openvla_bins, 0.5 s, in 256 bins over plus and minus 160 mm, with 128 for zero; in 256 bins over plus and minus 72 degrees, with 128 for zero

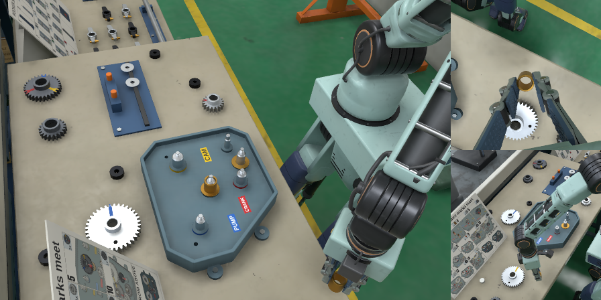R 202 228 780, -1 57 82, 86 42 -28, 27. Base. Camera 828, 7 -65 -75

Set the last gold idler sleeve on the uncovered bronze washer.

125 113 118 128 129 129 25 128 128 128
